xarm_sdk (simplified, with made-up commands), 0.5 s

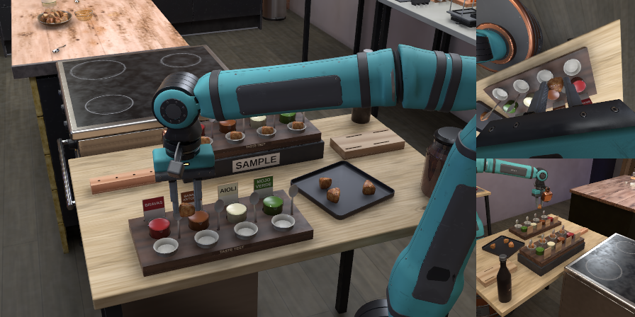R 292 353 950, 1 -1 -100, 26 97 -1, 31. Camera -599 651 1587, 79 -36 -50, -42 -91 0
arm.set_servo_cartesian([292.4, 352.8, 949.6, -179.5, 0.6, 165.1])
arm.set_gripper_position(242)

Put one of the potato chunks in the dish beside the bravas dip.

arm.set_servo_cartesian([306.2, 396.2, 896.3, -179.8, 0.2, 174.2])
arm.set_gripper_position(238)
